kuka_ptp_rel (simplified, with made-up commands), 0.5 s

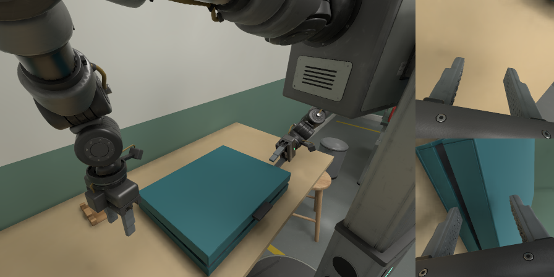R joints 47 30 -118 102 0 5 -59, 247 17 75, -19 89 -42, -11 41 91, 60. L joints 64 108 -111 119 -45 -13 32, 145 592 164, 0 0 -100, -88 -47 0, 50. Torso joints 899. Base. Camera -225 582 546, 77 -43 -47, -48 -88 2

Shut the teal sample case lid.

R: PTP_REL {A1 7.80, A2 -1.51, A3 -0.58, A4 13.11, A5 -9.34, A6 -19.96, A7 7.70}
R: GRIP(56.0)
L: PTP_REL {A1 0.00, A2 -0.05, A3 -0.06, A4 -0.16, A5 0.07, A6 0.11, A7 -0.09}
